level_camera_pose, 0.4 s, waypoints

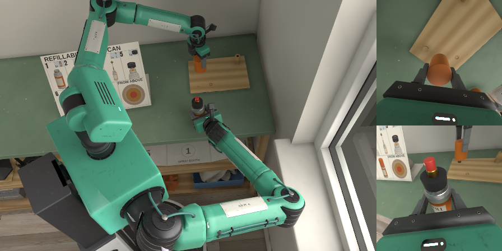R -56 1236 827, -39 42 82, 90 0 43, 57. L -45 1215 1085, 0 100 0, 54 0 -84, 54. Base. Camera 1327, -7 85 52, 100 8 0
R486809457461542582590500543057 L489804521500600500554500416054 B500500500

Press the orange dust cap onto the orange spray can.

R486809457461542582590501543047 L488788507500600500567500426044
